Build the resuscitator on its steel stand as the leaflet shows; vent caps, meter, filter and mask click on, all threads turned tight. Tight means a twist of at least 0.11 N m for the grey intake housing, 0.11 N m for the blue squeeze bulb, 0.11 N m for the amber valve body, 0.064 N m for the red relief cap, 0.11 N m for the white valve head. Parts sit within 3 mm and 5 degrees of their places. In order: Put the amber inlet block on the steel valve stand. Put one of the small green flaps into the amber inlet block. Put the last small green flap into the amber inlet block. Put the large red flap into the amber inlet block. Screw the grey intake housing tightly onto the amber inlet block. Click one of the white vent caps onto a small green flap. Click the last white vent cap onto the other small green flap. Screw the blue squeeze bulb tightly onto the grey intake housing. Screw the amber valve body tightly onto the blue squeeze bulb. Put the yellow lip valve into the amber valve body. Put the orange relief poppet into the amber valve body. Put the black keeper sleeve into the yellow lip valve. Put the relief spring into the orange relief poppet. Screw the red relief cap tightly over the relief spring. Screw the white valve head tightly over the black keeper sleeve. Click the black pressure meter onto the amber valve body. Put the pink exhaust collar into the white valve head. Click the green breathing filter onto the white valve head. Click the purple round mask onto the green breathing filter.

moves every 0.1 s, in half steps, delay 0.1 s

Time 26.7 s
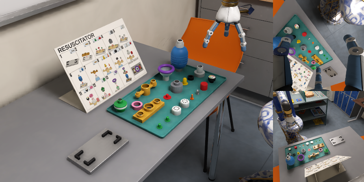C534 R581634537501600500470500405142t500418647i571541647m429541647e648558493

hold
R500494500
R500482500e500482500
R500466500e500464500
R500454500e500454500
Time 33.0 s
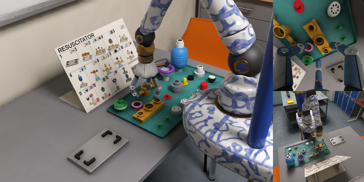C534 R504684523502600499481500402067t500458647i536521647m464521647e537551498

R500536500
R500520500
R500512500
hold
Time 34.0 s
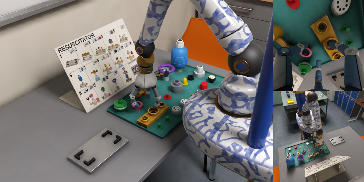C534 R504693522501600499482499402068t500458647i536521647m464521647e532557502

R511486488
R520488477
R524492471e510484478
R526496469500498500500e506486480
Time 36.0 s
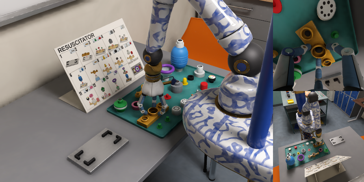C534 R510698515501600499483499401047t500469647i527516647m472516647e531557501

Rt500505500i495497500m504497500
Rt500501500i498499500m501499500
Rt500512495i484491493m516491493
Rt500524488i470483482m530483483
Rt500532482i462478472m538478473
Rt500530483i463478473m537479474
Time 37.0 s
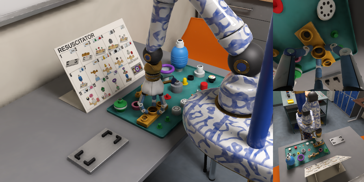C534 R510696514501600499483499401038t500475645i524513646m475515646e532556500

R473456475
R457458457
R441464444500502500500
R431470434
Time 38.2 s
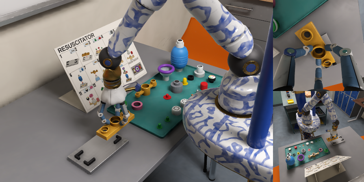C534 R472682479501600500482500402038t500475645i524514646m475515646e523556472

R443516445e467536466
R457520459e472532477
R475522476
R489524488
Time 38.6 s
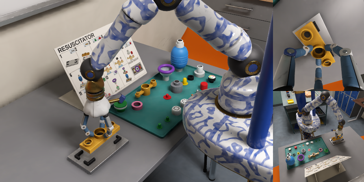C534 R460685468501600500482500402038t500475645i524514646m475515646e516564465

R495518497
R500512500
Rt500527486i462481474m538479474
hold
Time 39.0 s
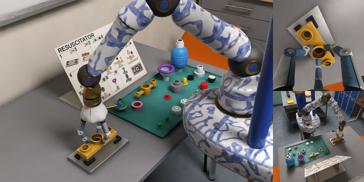C534 R458689466501600499482500402038t500475645i524514646m475515646e514567465

hold
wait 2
R499502504499502502500
R500506507
R500510507499502502500
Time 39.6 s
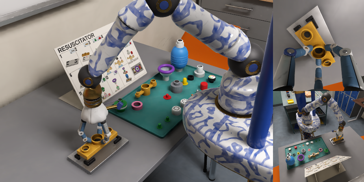C534 R458690466500600499482499402038t500475645i524514646m475515646e514567465

R501514506
R501516503
R500516500i462482474m539480473
R500512500
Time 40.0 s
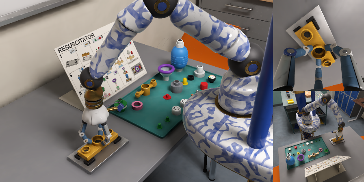C534 R458693467499600499481498402038t500475645i524514646m475515646e512568466

R500508500
hold
hold
hold
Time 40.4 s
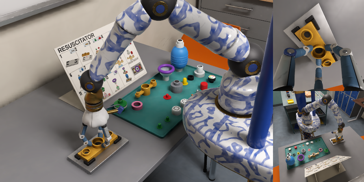C534 R458695467499600499481499402039t500474645i524514646m475515646e511569466

Rt500514495i478490490m522488490
Rt500499500i499500500m501500500
Ri501500500m499500500
Rt500499500i501501500m499501500
Rt500499500i501501500m499501500
Rt500498500i501501500m499501500
Rt500493500i506503500m495502500
Ri505503500
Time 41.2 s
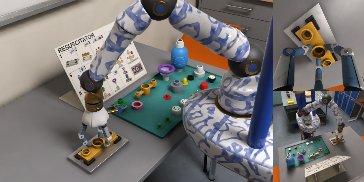C534 R458695467499600499481499402045t500471646i527516647m472517647e512569466

Rt500494501m497501500
hold
R502496501
R502490501
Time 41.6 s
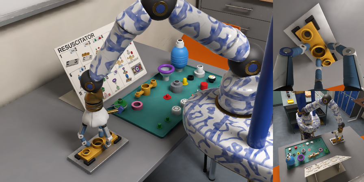C534 R458695467499600499481499402056t500464647i531518647m468518647e512569466

R500482500
R500476500
R500474500
R500480500
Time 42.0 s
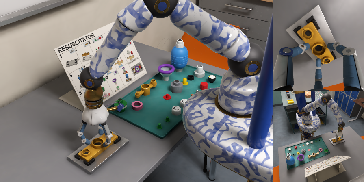C534 R458691467499600499481498402057t500463647i531518647m468518647e513567466

R500488500
hold
hold
hold
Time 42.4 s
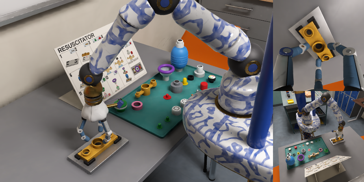C534 R458688467499600499481499402057t500463647i531518647m468518647e514566466

R500492500t500506500i495497500m505497500
R500482500t500511500i490494500m510494500
R502472501t500508498i490494497m510494497
R505466503500502500500t500501500i499499500m501499500
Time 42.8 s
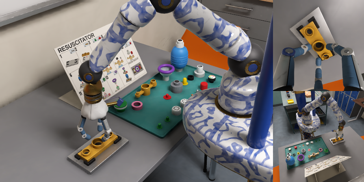C534 R458686467499600499481498402043t500471647i526515647m474515647e515565466

R519468511500506500500t500503500i498499500m502499500
R538476518500512500500t500510497i488493496m512493496
R557484531499518497500t500501500i499499500m501500500
R573490539499524497500t500504499i494497498m506497498
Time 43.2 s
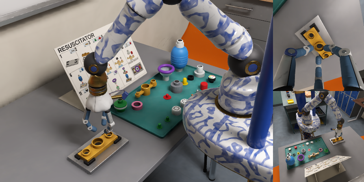C534 R464680470499600499475498403026t500478645i518510644m482510644e520559467

R584496544501530498500t500497502i505503502m495503502e542464506
R593502548501534498500i503502502e542468506
R596508550501536498500e536472514
R595512552499536497500e530476520
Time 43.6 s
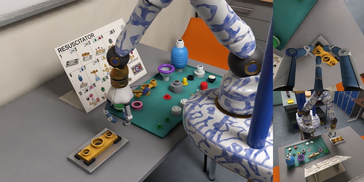C534 R482680479499600499454499411032t500476646i521512646m479512646e529552469

R595518552499536497500
R593522548499534497500
R589528547501528498500
R579534543501522498500
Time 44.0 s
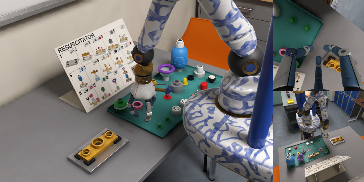C534 R503684490500600499432499426034t500475647i521513647m478513646e535547475

R564538533501514498500
R545538526501508498500
R526534515
R513530506
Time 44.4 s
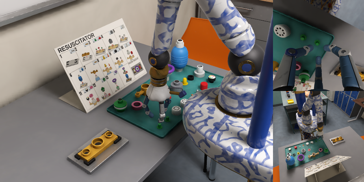C534 R515692496500600499426500433034t500475647i521513647m478513646e534549485

R504522501
R500514500
hold
hold
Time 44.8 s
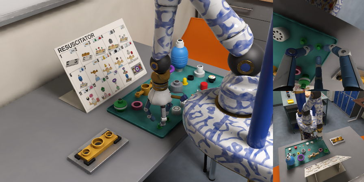C534 R516696497501600499426500433034t500475647i521513647m478513646e530553488

hold
R500504500t500505500i496497500m503498501
R498512499
R497518501t500505500i495497500m504498500
R497520501t500505500i495497500m505497500
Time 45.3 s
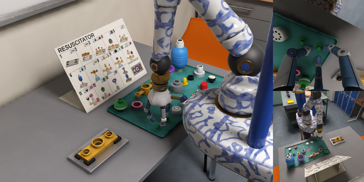C534 R516697497501600499426500433028t500479647i519511647m480512647e529554489

R500518500t500505500i495497500m505497500
R501514498t500505500i495497500m504497500
Rt500505500i495497500m505497500
Rt500505500i495497500m505497500
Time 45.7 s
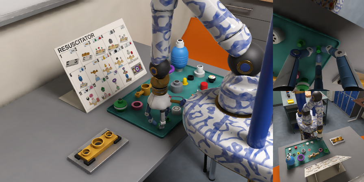C534 R515701497501600499426500433016t500485647i514508647m485509647e526557491

Rt500505500i495497500m505497500
Rt500503500
Rt500504498i493496496m507496496
Rt500509494i487493491m513493491
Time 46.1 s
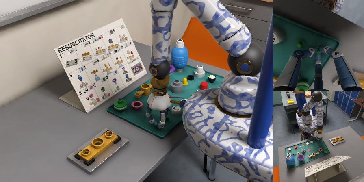C534 R515701496500600499426500433008t500489647i510506648m488507648e526557492

Rt500513492i483490487m517490488
Ri483491489
hold
R500492500i484492490m516491491
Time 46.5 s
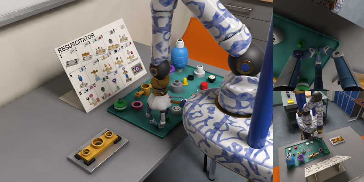C534 R515701496500600499426500433006t500490646i509505646m489506646e526557492

R500484500
R497470498
R490458493
R473452482500502500500
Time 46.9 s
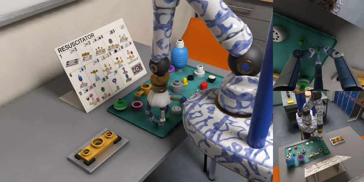C534 R515696496500600499426500433006t500490646i509505646m489506646e528554489

R454450472498504499500
R436454459499508497500
R422460451500510500500
R414468445500510500500e493504435
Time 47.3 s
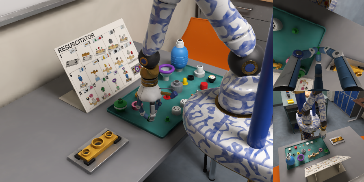C534 R504686490501600499423500436006t500490646i509505646m489506647e533549477

R414476445500512500500
R412480444500512500500
R414486445499512502500
R412490444499514502500
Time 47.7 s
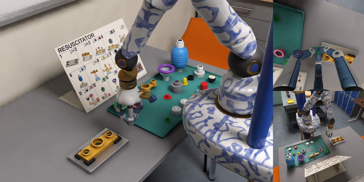C534 R485681478501600500418501443006t500490646i509505646m489506647e530551465

R412494444499514502500
R411496446499512502500
R411500446499512502500e462544463
R417506447499510502500e461550464
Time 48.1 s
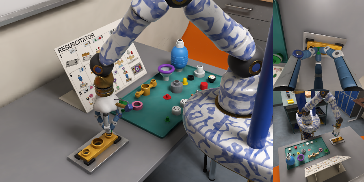C534 R466680467501600499413501451006t500490646i509505646m489506646e523558457

R424512452499508502500
R439518462
R454522472499502502500
R472524484
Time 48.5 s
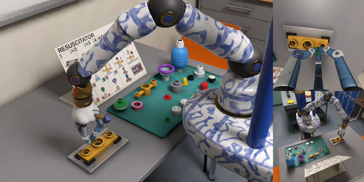C534 R451683457502600499410501456006t500490646i509505646m489506646e515569451

R486524493
R495518497
R500512500
hold
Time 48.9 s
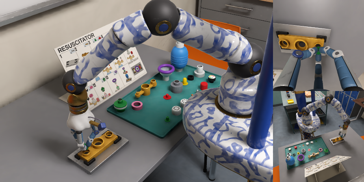C534 R448688455501600499410501456006t500490646i509505646m489506646e512574450

hold
R500500500
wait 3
R502504501t500511494m517491490
R502508504503500499500
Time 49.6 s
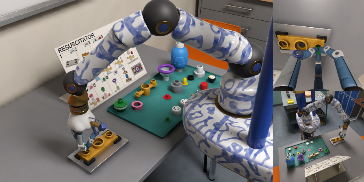C534 R449688456501600499410500456006t500490646i509505646m489506646e511574450

R502512504
R502512501
R502512501
R501510503
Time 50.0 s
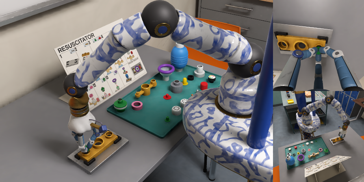C534 R449691456501600500410501456006t500490646i509505646m489506646e511575450

R497506501
R494502498
R495502497
R499500494
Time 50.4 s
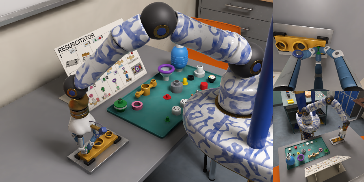C534 R448692456501600500410501456006t500490646i509505646m489506646e510577450

R503500495
R506500499
R503502502
R501502506
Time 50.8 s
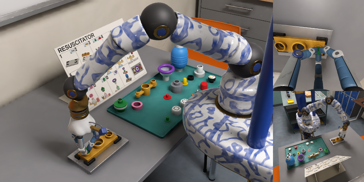C534 R449692455501600500410501456006t500490646i509505646m489506646e510576449

R498500503
R497500501
hold
R500502500
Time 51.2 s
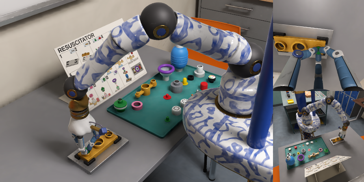C534 R449693456501600500410501456006t500490646i509505646m489506646e510577450

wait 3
Rt500506497i492496495m509495495
Rt500499500i499500500m501500500
Ri501500500m499500500
Rt500498500i501501500m498501500
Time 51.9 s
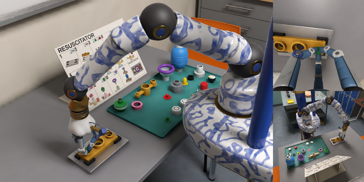C534 R448693456501600500410501456007t500489646i510505647m489506647e510577450

Rt500498500i502501500m498501500
Rt500498500i502502500m497502500
Rt500494500i507505500m494504500
Ri508505500m493504500
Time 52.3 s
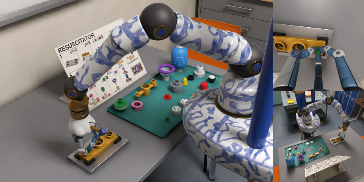C534 R449693456501600500410501456011t500486646i511506646m487507646e510577450

Ri508505500m494504500
Ri503502500m499501500
R500496500i500500501
R500488500i498499500m502499500
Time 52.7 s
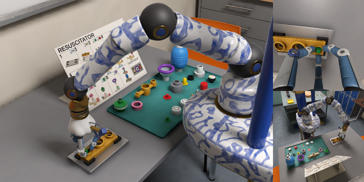C534 R448693456501600500410501456026t500481646i519511646m481511646e510577450

R500480500
R502474501
R502474501
R500480500
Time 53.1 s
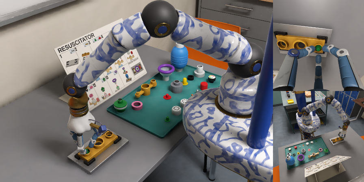C534 R449689456501600500410501456023t500481646i517510646m483510646e511575450

R500488500
R500494500
hold
hold
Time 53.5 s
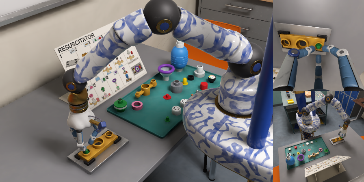C534 R449686456501600500410501456023t500481646i517510646m483510646e512573450

hold
R500492500t500494500i504503500m495502500
R500482500
R503470502i504502500
R508462506e518476498
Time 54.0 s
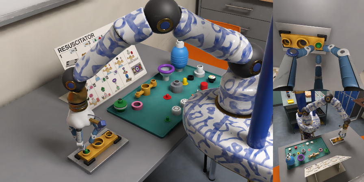C534 R448685456501600500410501456030t500477646i520512646m480511646e513572450

R522462514e523468501
R540470527e529460510
R560476543e535452519
R575484553
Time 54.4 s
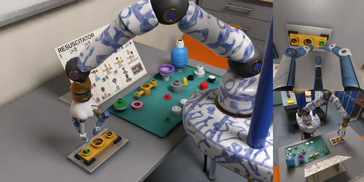C534 R453677459501600500410501456034t500475646i522512646m478512646e518565451

R585490559500502500500
R590496563
R592500564
R594504565
